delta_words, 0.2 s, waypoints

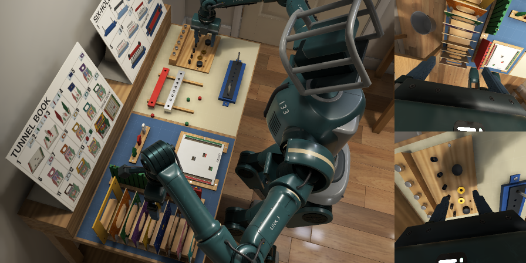R 78 1198 1214, -1 100 -1, 96 1 -27, 57. L -54 984 426, 1 100 0, 26 0 97, 110. Base. Camera 2067, 3 84 54, 100 -4 0

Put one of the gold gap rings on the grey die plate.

R right 1 down 20 near 2 tipaway 0 close 22 L right 0 B500500500
